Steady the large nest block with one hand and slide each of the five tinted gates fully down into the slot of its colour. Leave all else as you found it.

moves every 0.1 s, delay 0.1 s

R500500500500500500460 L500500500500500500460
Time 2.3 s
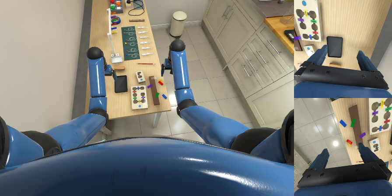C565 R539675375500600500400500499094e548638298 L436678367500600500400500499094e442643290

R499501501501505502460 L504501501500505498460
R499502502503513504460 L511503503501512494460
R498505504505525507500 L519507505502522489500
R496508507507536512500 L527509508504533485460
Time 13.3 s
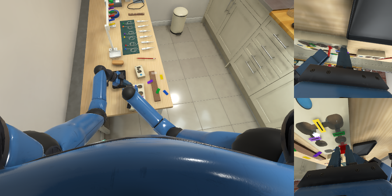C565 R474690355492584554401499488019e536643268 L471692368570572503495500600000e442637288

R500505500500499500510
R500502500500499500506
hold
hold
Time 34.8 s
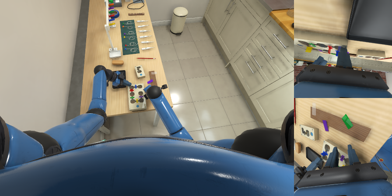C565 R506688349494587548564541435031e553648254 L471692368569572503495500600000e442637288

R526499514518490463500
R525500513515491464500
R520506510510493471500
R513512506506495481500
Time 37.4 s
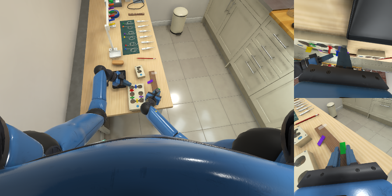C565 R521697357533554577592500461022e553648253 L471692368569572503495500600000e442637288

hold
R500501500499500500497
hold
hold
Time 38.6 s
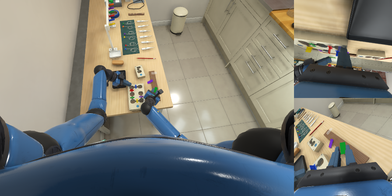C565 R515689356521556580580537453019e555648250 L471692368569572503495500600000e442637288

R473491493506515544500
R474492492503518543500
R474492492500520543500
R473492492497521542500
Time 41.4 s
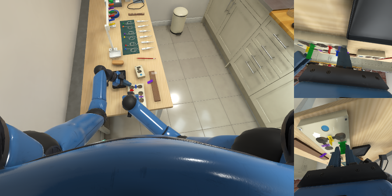C565 R476686341492583555401499487019e543646259 L471692368569572503495500600000e442637288

hold
hold
R500504500
R500508500
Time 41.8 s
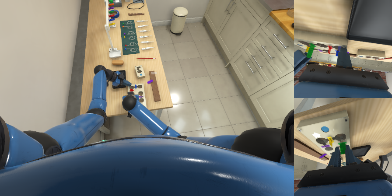C565 R476687341492583555401499487019e543646259 L471692368569572503495500600000e442637288

R500510500
R500510500
R500508500
R500505500500500500510
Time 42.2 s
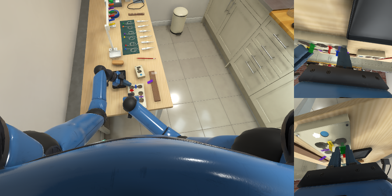C565 R476691341492583555401499487019e543646259 L471692368569572503495500600000e442637288

R500502500500500500506
R500501500
hold
hold
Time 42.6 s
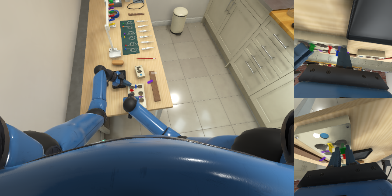C565 R476692341492583555401499487021e543647259 L471692368569572503495500600000e442637288

hold
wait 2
R500493500
R501487501499501501506
R506485507496505506500
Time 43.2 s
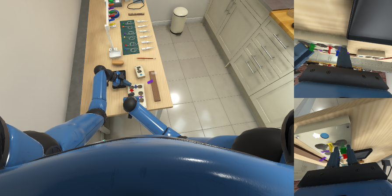C565 R476691341492583555401499487025e543647259 L471692368569572503495500600000e442637288

R511485515492510512500
R518488523485515518500
R523491529480520522500
R525491532476523523500
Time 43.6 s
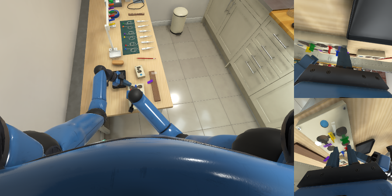C565 R481685347484588544402481503031e544646263 L471692368569572504495500600000e442637288

R526491532473524522500
R526491532471523519500
R525491530470522516500
R523490527472520512500
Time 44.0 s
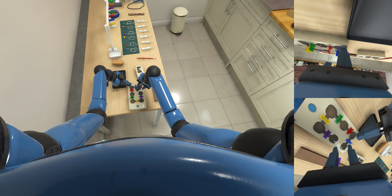C565 R492681361465592516421462548031e543642280 L471692368569572503495500600000e442637288

R520491524474518509500
R518493520477515506500
R516494518480513504500
R514496516483511503500
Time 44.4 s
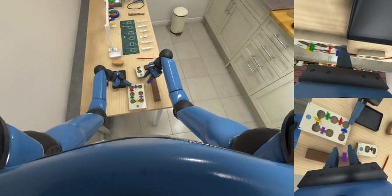C565 R501678372453587490444479580031e546631300 L471692368569572503495500600000e442637288

R512497515485510502500
R511499513487508501500
R509500511489507500500
R507501508492505500500
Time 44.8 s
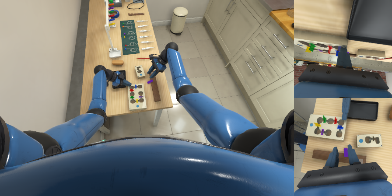C565 R507677379447582477458498591031e548620313 L471692368569572503495500600000e442637288

R504501505495503500500
R502501503497502500500
R501502502
R501501501
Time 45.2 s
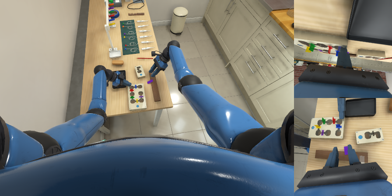C565 R509677381445579472463507593031e549613320 L471692368569572503495500600000e442637288

hold
hold
hold
R500501500
R500505500e500505500 Le500506498
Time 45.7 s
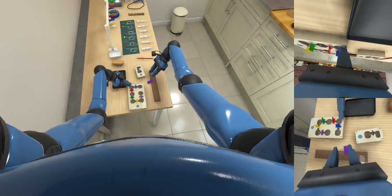C565 R509677382446579472464507593031e549612320 L471692368569572503495500600000e442637288

R500509500e500511499 Le501511497
R500512500e500514499 Le501515497
R500514500e500515500 Le500517498
R500517500e500517500 Le501518498
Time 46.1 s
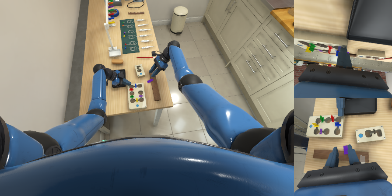C565 R507686382445579473465507593031e546621320 L468698369569572503496500600000e439646289

R500517500e500518500 Le501519498
R500517500e500518500 Le501518498
R500515500e500515500 Le501516499
R500512500e500512500 Le500513499
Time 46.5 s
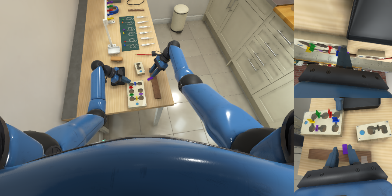C564 R507683383445579474466507594031e546619321 L468687371569572502497500600000e438644291

R500508501e500508500 L501502500
hold
R500501500
hold
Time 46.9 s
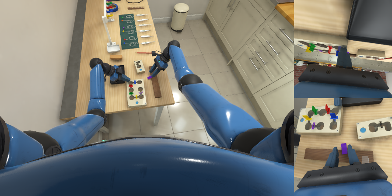C565 R509675381445579473464507593031e548610319 L470675368569572503496500600000e441635287

hold
R500506500
R500512500500501500500
R500511500
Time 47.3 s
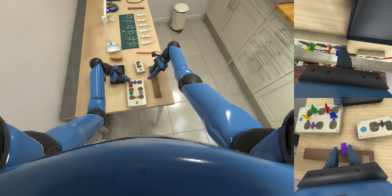C565 R509677381445579473464507593031e548610319 L470675368569572503496500600000e441635287

R500506501
R500503501
hold
hold
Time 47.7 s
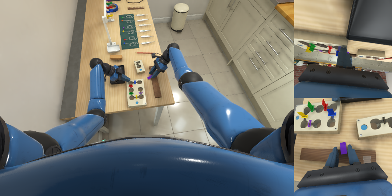C565 R509679381445579474465507593031e548608321 L470675368569572503496500600000e441635287

R500500500500500500497
hold
hold
R500500500500500500497
hold
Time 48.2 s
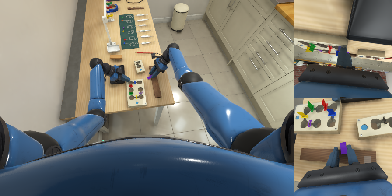C565 R509679381445579474465507593026e548608320 L470675368569572503496500600000e441635287

R500500500500500500497
hold
R500500501500500500497
hold
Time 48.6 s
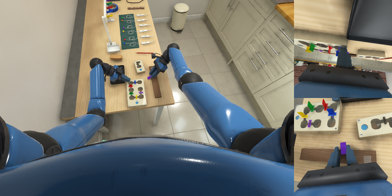C565 R509680380445579474465507593020e548609320 L470675368569572503496500600000e441635287

R500500500500500500497
hold
hold
hold
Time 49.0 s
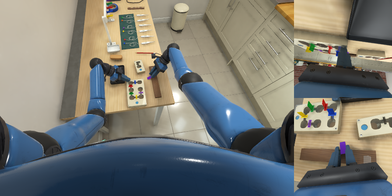C565 R508679381445579474465507594019e548609320 L470675368569572503496500600000e441635287

hold
R500494501500500500495
R500488501
R500486499500499500504
R500486498501499500500
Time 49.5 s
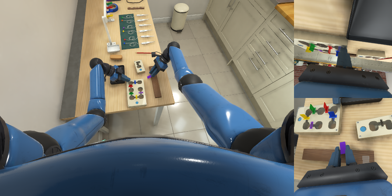C565 R509676381445579474465507593019e548610319 L470675368569572503496500600000e441635287

R498487496504497500500
R496490493508495500500
R495492491510494500500
R494493489512492500500
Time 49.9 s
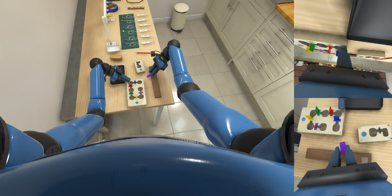C565 R508671378447582478460498592019e548617313 L470675368569572503496500600000e441635287

R493494487514491499500
R493495486515490498500
R493495485517489497500
R492495484519488495500
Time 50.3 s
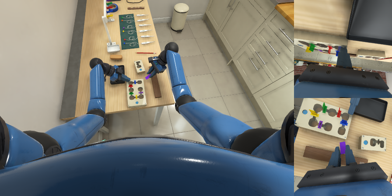C565 R505668373451587490447480582019e547627302 L470675368569572503496500600000e441635287

R491495483520486493500
R491495481522484492500
R490494479524483490500
R488492476526481486500
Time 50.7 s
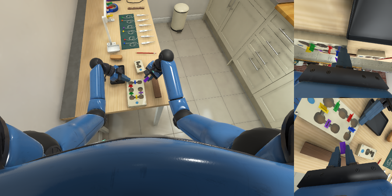C565 R501665364461592510428463558019e545636287 L470675368569572503496500600000e441635287

R487491473527478482500
R487490471528477478500
R486491469527476475500
R486494470523477474500
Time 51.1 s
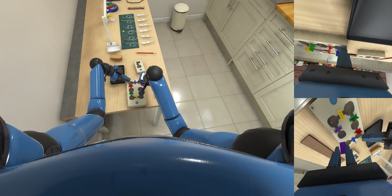C565 R495661352480590540405473514019e544643269 L470675368569572503496500600000e441635287

R490505478516482480500
R494515486509489487500
R498516494504495494500
R499512499
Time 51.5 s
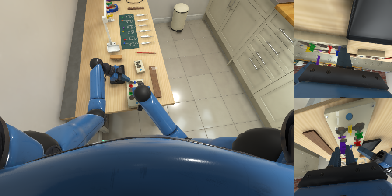C565 R491664343492583555401499487019e546645257 L470675368569572503496500600000e441635287

R500507500
hold
hold
hold
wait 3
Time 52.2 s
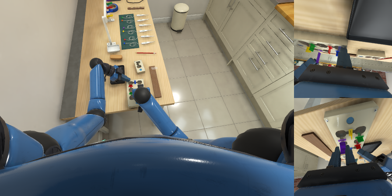C565 R491666342492583556401499487019e547645255 L470675368569572503496500600000e441635287

R500504501
R500507501
R500507501
R500505501
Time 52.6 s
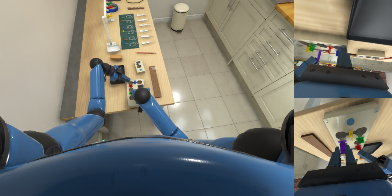C565 R491668343492583556401499487019e548645255 L470675368569572503496500600000e441635287

R500503501
R500501500
hold
hold
R500504500
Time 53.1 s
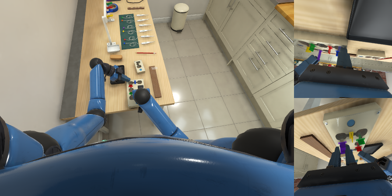C565 R491669343492583556401499487019e548645255 L470675368569572503496500600000e441635287

R500508500
R500510500
R500510500
R500508500
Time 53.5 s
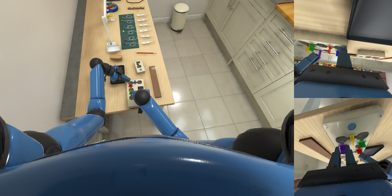C565 R491673343492583556401499487019e548645254 L470675368569572503496500600000e441635287

R500505500500500500510
R500503500500500500506
hold
hold
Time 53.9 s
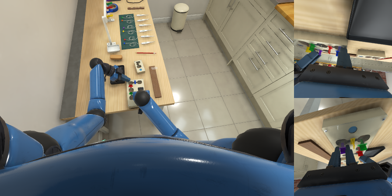C565 R491675343492583556401499487027e549646254 L470675368569572503496500600000e441635287

hold
hold
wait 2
R501494500 L500496500
R501487498 L499489502
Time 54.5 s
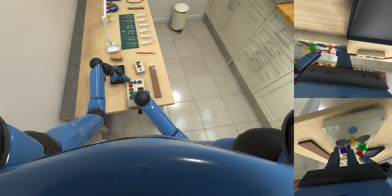C565 R491675343492583556401499487025e549646254 L470675368569572503496500600000e441635287

R501479492 L495478506
R501472487500500500535 L491471509500500500540
R502469483 L489468513500500500540
R502470481 L488470514500500500540
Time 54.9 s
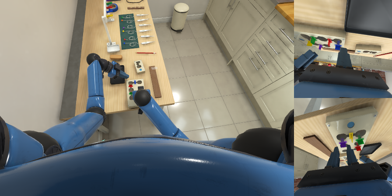C565 R491666339492583556401499487025e549646253 L468666370569572503496500600000e440634290

R502478484 L489477512500500500540
R501486490 L493486508500500500540
R501493495 L497494504500500500540
L499498501500500500532
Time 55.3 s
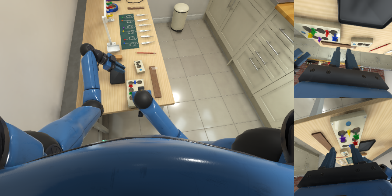C565 R492656333492583556401499487055e549646253 L463656375569572503496500600027e438629296

R500500500
hold
hold
hold
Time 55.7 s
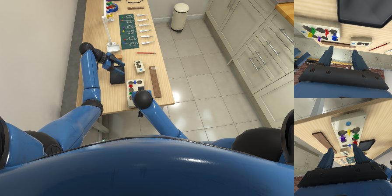C565 R492655332492583556401499487060e549646253 L463656375569572503496500600059e437629297

hold
hold
hold
hold
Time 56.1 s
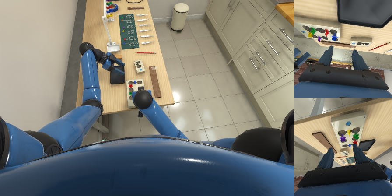C565 R492655332492583556401499487060e549646253 L463656375569572503496500600059e437629297

hold
hold
hold
hold
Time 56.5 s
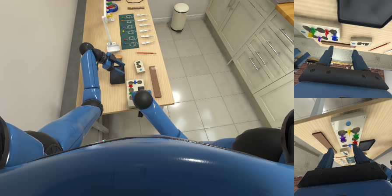C565 R492655332492583556401499487060e549646253 L463656375569572503496500600059e437629297

done
